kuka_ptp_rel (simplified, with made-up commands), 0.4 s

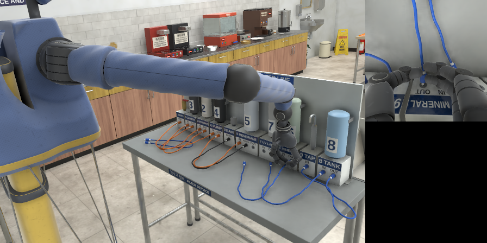R joints 79 53 -99 77 -63 -5 19, 861 -521 46, 14 2 -99, -8 100 1, 2, tips 0 -19 160, 15 3 160, -15 8 162. Torso joints 866. Camera -225 -1323 788, 52 77 -36, 81 -59 -8

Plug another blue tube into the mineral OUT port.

PTP_REL {A1 -0.09, A2 -0.62, A3 0.03, A4 -1.04, A5 0.07, A6 0.23, A7 -0.36}
GRIP(0.0)
